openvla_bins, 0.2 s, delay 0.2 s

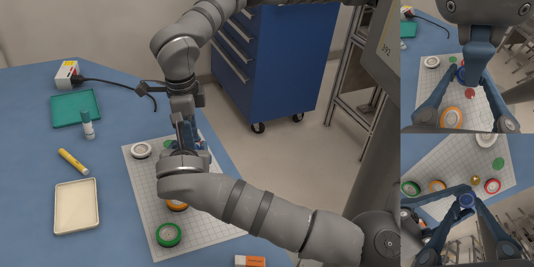R -18 26 889, 13 76 63, 3 -64 77, 38. L -27 35 895, 3 -17 98, 100 3 -3, 53. Camera 692, 0 -77 -64

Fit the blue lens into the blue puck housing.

128 128 128 128 128 128 79 128 128 128 128 128 128 90
